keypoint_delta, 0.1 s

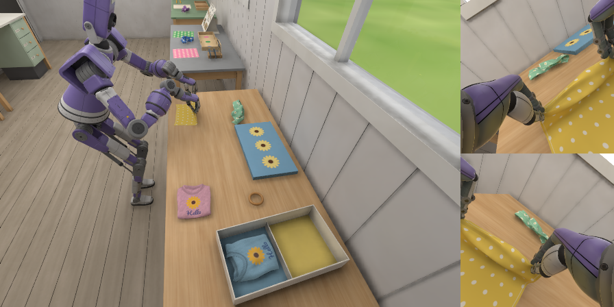R -190 740 1135, 15 99 5, 95 -16 27, 0, tips 15 39 125, 20 53 126, 5 48 126, -13 47 122. L -230 753 1332, 17 98 -6, -98 17 -6, 0, tips 15 -37 125, 22 -49 125, 6 -49 126, -12 -47 122. Base. Camera 841, 3 70 71, 100 -4 0

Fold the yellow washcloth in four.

R488499498501500500501500500t504534483i499480491m500489494r500500500 L490499498501500501501500501t504466484i496519491m499509495r500500500 B500500500
